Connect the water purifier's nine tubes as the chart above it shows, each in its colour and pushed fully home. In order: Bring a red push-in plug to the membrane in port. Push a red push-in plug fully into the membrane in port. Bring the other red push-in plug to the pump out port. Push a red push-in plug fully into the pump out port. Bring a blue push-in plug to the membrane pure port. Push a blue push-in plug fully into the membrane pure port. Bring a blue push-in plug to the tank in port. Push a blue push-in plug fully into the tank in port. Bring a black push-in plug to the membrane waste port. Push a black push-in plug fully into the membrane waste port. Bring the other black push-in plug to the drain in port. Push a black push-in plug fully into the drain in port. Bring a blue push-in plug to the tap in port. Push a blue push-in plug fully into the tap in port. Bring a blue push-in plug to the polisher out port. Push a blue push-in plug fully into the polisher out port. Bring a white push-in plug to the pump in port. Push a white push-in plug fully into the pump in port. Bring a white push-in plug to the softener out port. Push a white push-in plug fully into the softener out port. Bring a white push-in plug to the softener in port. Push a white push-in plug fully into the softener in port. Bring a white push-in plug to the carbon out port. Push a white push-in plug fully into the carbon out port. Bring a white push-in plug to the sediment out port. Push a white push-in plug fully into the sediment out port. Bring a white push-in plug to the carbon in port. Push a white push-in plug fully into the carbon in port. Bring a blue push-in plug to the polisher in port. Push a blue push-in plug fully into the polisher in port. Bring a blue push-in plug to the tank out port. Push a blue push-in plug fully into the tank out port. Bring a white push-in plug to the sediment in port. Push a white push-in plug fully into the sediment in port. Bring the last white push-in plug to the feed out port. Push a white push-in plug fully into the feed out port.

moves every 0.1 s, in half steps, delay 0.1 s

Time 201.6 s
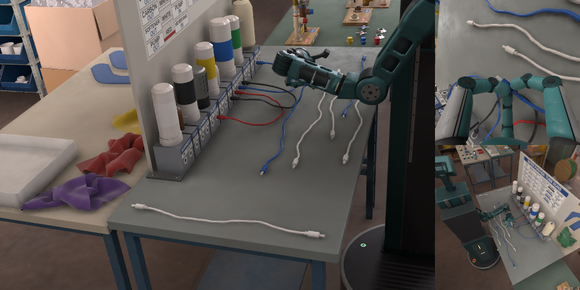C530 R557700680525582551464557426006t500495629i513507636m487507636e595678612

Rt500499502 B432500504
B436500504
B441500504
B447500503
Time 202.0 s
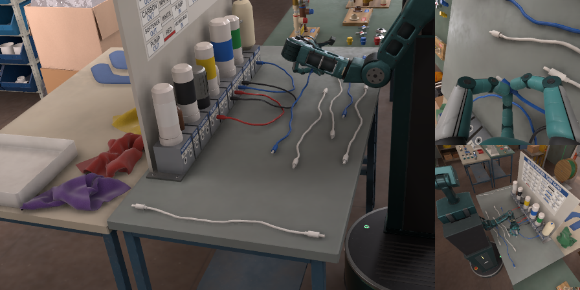C530 R566701706525582551465557426006t500495629i513507636m487507636e604678638

B455500503
B464500502
B474500501
B484500501
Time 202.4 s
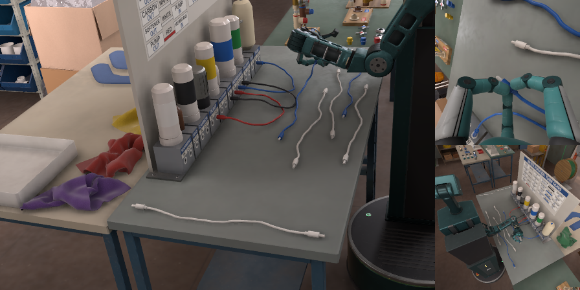C530 R571701723524582551465557426007t500495629i513507636m487507636e611678657

hold
hold
hold
hold
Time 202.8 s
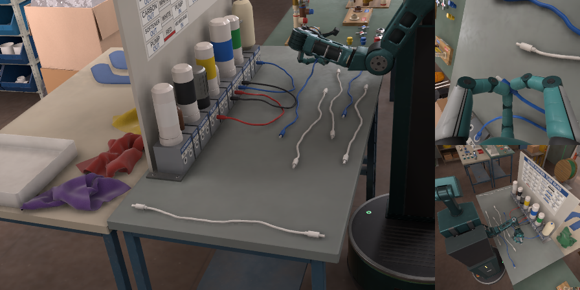C530 R572700724524582552465557426007t500495629i513507636m487507636e612678660

hold
R490502508504490500500
R481504512510478499500
R469504517514466499500i488493490m512493490
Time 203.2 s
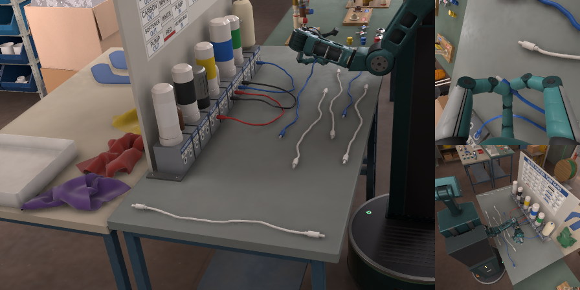C530 R570701726522581554469559425007t500495629i513507636m487507636e613678660

R462504521517458499500
R458506524519456500500
R457506526521454501500
R457504526521452501500t500499502
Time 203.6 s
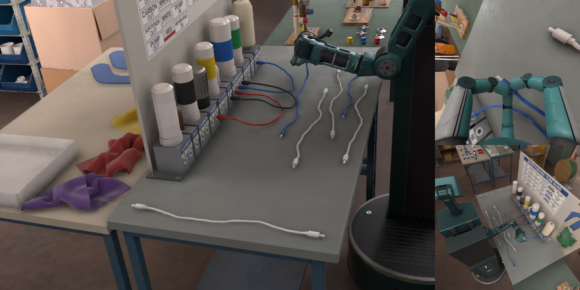C530 R561702731505573568492568427007t500495629i513507636m487507636e618681658

R459502522521452501500
R460500520521452503500
R462498521521452503500
R466494522522454502500
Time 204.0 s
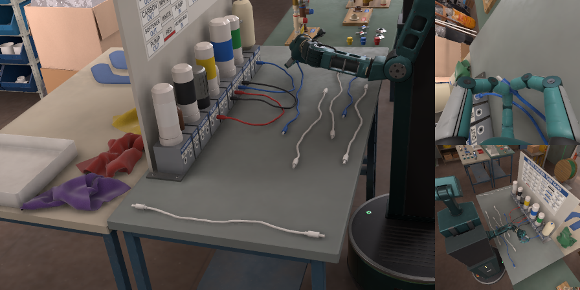C530 R552702736479562575515578439007t500494629i513507636m487507636e626684656

R468492518522452502500i487493489m513493489
R471492510522452499500
R474490505521452496500
R477492500518454490500
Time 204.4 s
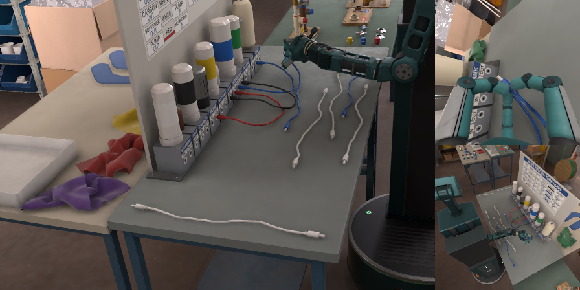C530 R545700739457552574531585458007t500494629i513507636m487507636e633686656

R477492496515456486500
R481490493510466487500
R490496494504480489500
R496498495502488489500
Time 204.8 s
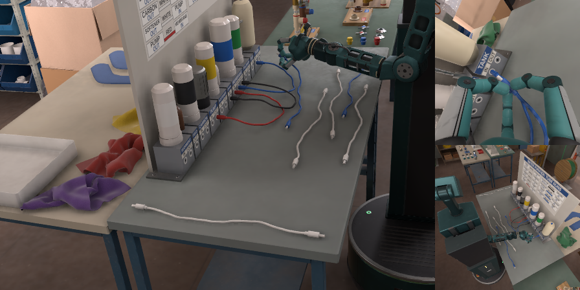C530 R540699738441550563548585479007t500494629i513507636m487507636e635686658

R497500493502490489500t500500501e499500502
R495496492502490492500
R492498493502488489500i486492488m514492488
R489492491504486486500
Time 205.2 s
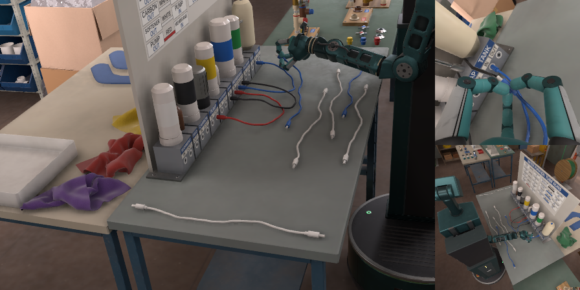C530 R538699736439553559557581485007t500494629i513507636m487507636e635686658

R484500479508482475500
R474508473510480464500
R460524476512484461500
R450536486511490467500
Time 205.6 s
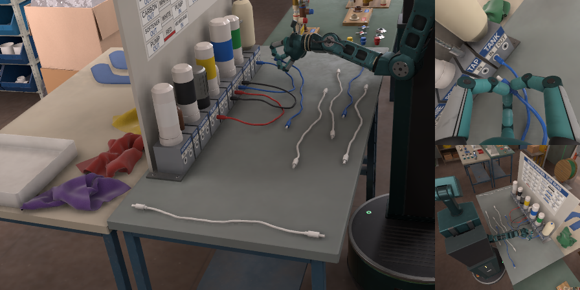C530 R534700732444562555573568498007t500494629i513507636m487507636e633685660

R447536499506494478500
R455524506503496490500i486491487m514491487
R476510505t500501501
R495502501i485491487m515491487
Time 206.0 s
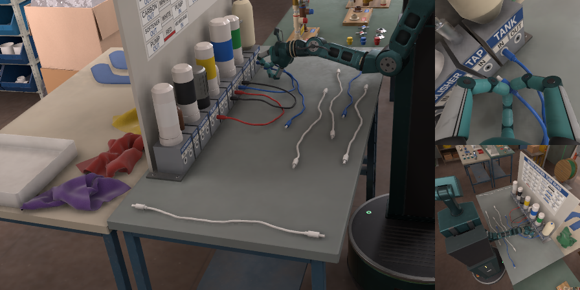C530 R524707732451567556582557504007t500494629i513507636m487507636e623682664

hold
hold
R488500505501498503500
R477502507501496503500
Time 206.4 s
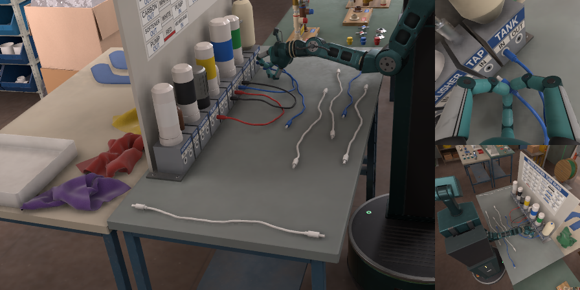C530 R524707732451567556582557504007t500494628i513507636m487507636e623682665

R473502510501496503500
R473502510501496503500
R480500507501498503500
R488498505
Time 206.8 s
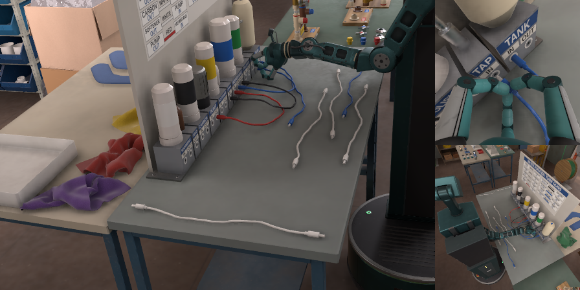C530 R518707734448565555580559506007t500494628i513507636m487507636e619680667

R493500500t500501502
R495500501
hold
Rt500501501
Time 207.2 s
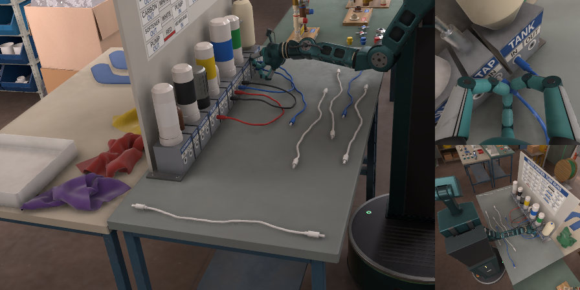C530 R517707734447565555580559506007t500495628i513507636m487507636e617679668

hold
hold
R498496499502496508500
R497494498505492515500
R497492498506490517500i486492487m514492487
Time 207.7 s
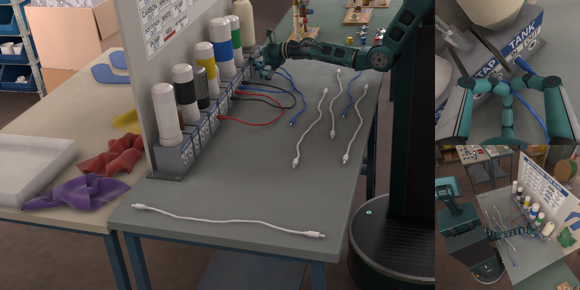C530 R517707734445564554579561508007t500495628i513507636m487507636e618679668

R498492496506490517500t500500502
R497492498506492517500i486492488m514492488
hold
Rm513492489
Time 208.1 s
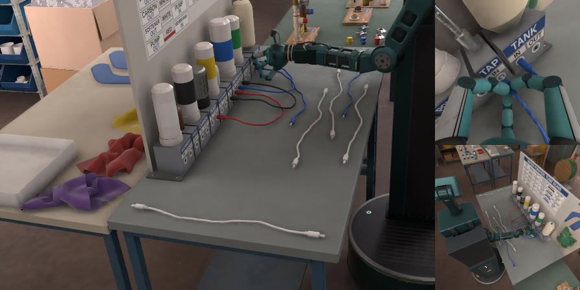C530 R516706734435554553570570515007t500494629i513507636m487507636e620680668

R497496501502500501500i487492489
hold
hold
R493494500500502500500t500502499i485491487m515491487
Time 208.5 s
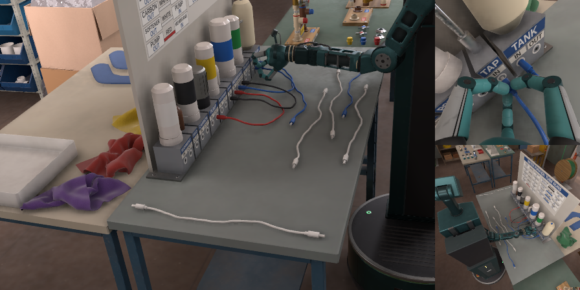C530 R516706734434553553569571516007t500494630i513507636m487507636e620680668

R487492502499504497500t500503498i483490485m517490485
R487492502i482490484
Rt500504498
hold
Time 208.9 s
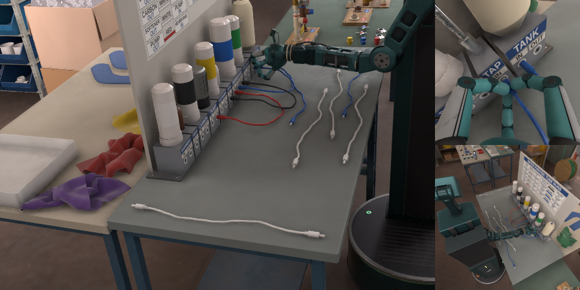C530 R515705734436554554570570514007t500494629i513507636m487507636e619680668

hold
R497498501t500502499i490494493m510494493
Rt500500499i499500500m501500500
Rt500499500i501500500m499500500
Rt500498500i502501500m499501500
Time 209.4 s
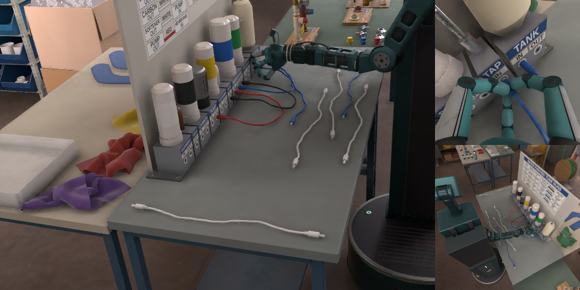C530 R515705734436554554570570514007t500495629i513507636m487508636e619680668

Rt500497501i502501500m498501500
Rt500496501i503501500m498501500
Rt500492504i504502500m496502500
R503500499t500491505i502501500
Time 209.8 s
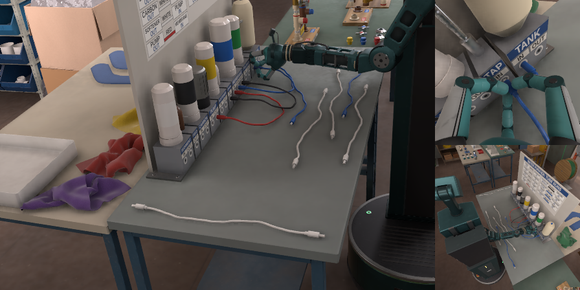C530 R515705734435554554570570514012t500492629i515509636m485509637e619680668

R508504498501496505500t500490506m498501500
R512504495503492511500t500490506
R515504495506490513500t500492505m501500500
R515502498508490514500t500498502
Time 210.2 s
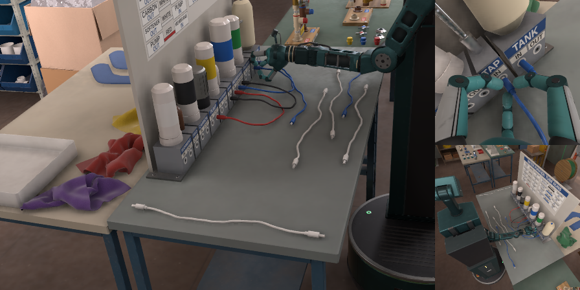C530 R516705733432551553567572517023t500481635i517510636m482510637e621680668

R512502500t500501500
Rt500502499
R500498500499500502500
hold
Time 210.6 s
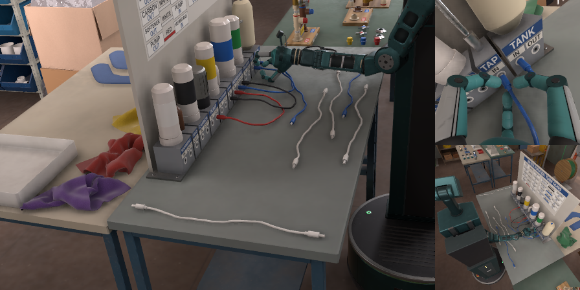C530 R518705733427544552561576522024t500479637i517510636m483510637e623681668

hold
Rt500503500i498499500m503499500
Rt500505500i496498500m504497500
Rt500505500i496498500
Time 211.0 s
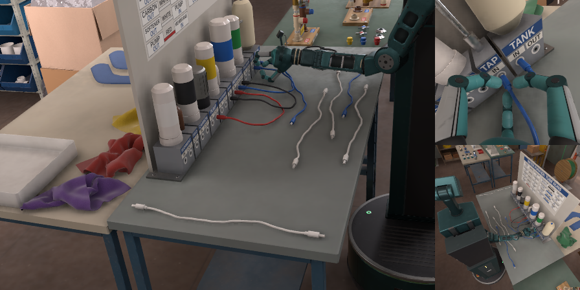C530 R518705733426544551561576522021t500481637i516509636m484509637e623681668

Rt500505500i496497500m505497500
Rt500504500i496497500m505497500
Rt500504500i496497500
Rt500501499i498499499m503498498
